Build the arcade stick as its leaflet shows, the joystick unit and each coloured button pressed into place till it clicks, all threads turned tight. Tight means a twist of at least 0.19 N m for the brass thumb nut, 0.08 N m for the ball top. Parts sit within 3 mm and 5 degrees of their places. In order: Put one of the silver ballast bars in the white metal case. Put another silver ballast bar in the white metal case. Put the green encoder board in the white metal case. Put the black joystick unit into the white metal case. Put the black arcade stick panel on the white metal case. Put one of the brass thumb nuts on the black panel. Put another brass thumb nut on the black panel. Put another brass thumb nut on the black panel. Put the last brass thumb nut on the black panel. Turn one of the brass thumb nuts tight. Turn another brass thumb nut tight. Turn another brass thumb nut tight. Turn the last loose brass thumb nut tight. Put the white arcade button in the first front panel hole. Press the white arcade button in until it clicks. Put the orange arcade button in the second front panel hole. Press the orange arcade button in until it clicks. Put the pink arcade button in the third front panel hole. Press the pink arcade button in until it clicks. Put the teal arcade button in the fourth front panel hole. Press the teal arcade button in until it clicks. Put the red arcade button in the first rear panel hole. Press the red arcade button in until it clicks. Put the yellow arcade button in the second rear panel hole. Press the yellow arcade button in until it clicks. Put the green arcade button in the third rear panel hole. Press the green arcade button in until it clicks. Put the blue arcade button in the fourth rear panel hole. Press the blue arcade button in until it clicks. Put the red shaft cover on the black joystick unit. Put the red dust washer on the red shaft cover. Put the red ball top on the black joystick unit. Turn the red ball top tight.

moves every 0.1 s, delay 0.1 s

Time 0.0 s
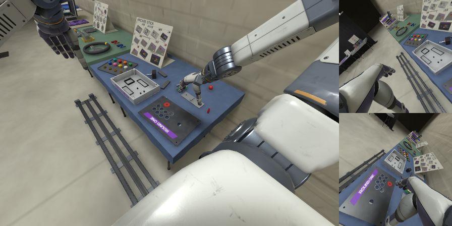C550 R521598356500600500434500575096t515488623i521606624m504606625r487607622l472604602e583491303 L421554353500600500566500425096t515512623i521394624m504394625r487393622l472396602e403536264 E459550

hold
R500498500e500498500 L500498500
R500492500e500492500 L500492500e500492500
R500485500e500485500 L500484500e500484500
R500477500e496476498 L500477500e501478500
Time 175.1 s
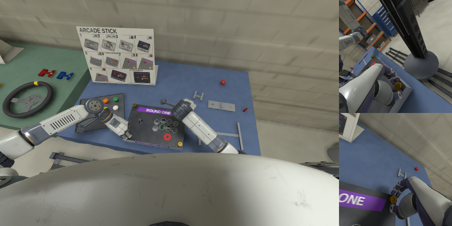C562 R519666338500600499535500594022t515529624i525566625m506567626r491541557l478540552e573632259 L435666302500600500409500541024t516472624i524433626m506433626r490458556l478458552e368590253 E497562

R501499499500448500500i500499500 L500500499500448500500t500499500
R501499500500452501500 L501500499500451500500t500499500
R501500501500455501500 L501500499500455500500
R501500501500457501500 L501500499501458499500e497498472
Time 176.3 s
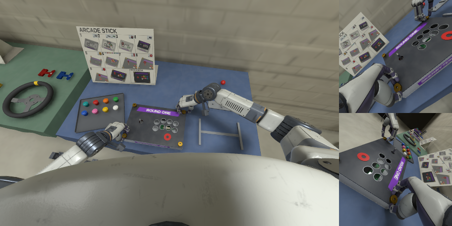C562 R520666339501600501400501498022t515529624i525566625m506567626r491541557l478540552e601603289 L435666302501600500494500400026t515473624i523432625m506433625r490459560l478460555e390613208 E497562

R499499501499448501500t500503501i499496501m500499500r499499509l501499507 L501501499499447501500t500496500i500504500m500504500r500501505l501501504
R499499501499458500500 L501501499499457501500l501501504
Ri499495500 L501500500499479501500i500504500m500504500
R499500500500504499500t500503499i499497499m500497499 L501500500500505501500t500502500i500504500m500504500
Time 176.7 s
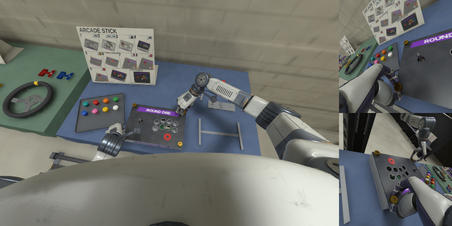C562 R519666339499600500421500438020t515530625i524564626m506567626r490540565l479539559e589602299 L435666301501600501557500418021t515471624i523435625m506436625r490460565l479461559e418627203 E497562

R500500500500528500500t501509497i499494498m500494498r500500498l500500499 L500500500500528501500t501500500i500499500m500501500
R500500499500546500500t501515495i498492497m500492497r500500497l500500497 L500501499500546500500t501493498i500502499m500502499r500500499l500500499e423465507
R500500499500555500500t502516494i498491497l501500497 L500500499499554500500t501485496i499504498m500504497r500500497l500500497
R500500499500556500500t502517495i498490497m499492497r500500497e527510461 L500500500499557500500t500482495i499507498m500507497l501500497
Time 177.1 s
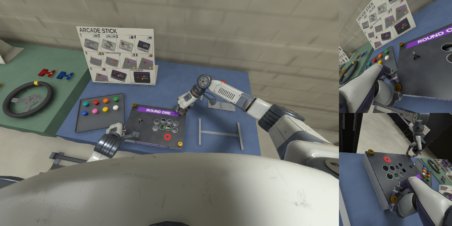C562 R519666339501600500403501477017t514532624i524563626m506565625r490540564l479539557e599604290 L435666302500600500516500401019t516471624i523437625m506437625r490460565l479461559e393615206 E497562

R499499499500555501500r500500497l501501498e511526453 L500500501500555499500r500500497
R499499500501552501500l500500498e495537448 L500500501500553499500t500485496r500500497l501499498
R500500500501550500500r500500497l500500498 L499500500500550499500l500500498
R501500500501546500500i499491497l500500498e481531462 L498500501499544499500r500500497l500500498
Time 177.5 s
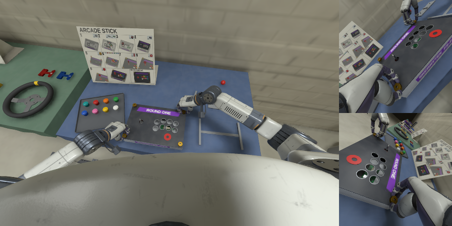C562 R519666339500600499409500541017t514532624i524562626m505564625r490540561l479540555e602612276 L436666301499600500451500413017t515470624i523438624m506437625r491460562l479461556e371596221 E497562

R500499501501541500500 L498500501499539499500r500500497l500500498
R500499500501539500500t503514496i499492497m500494498r500501497l500501498 L498500501500538499500
R500500500500541499500t502511497i498493498m501495499 L499500502500541500500t498486495i499507498r499499498l500499498
R500500500500545499500 L499500502500545500500
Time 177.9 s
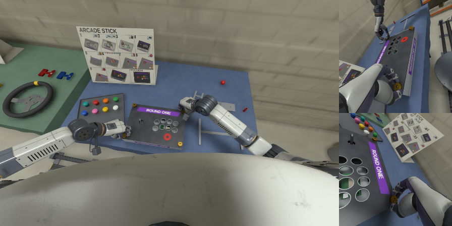C562 R519666338499600500454500589016t515532624i525563626m506565625r490540558l479540552e589626259 L435666301499600500409499460017t517468624i524436625m507436625r491460559l479460553e363584240 E497562

R500500500500549499500t501512496i498492497m500494498r500501499l500501499 L500500502500549499500
R500500500500554499500e442518490 L500500502500555499500t498488496m499508497r500499499l500499499
R499500500500552499500t500506498i499495499m500496499e458508509 L500500502499553500500t499493498i499505499m500505498
R500500500500542499500t500501500i500499500m500499500r500499500l500499501e474501520 L501500502499543500500t500499500i500501500m500501500r500500501l500501500
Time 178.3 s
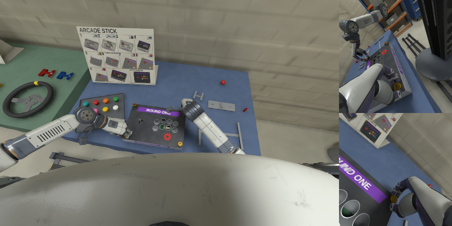C562 R519666338499600500522500598017t515532624i524564625m506565626r490541557l478541551e568634255 L435666302500600501404500528017t516468623i524436625m506436625r490459557l478459552e369592252 E497562

R500499500500523499500t500498500i500502500m500502500 L501499502499524500500t500502500i500498500m501498500r500501501l500501501
R501500500500498499500t501496500i500504500m500504500 L500499501500499500500t500502500i500498500m500498500
R500500500500474499500i499504500m500504500 L500500500500476501500t500502500
R501500499500455500500t500498500m500502500 L500500499500456501500
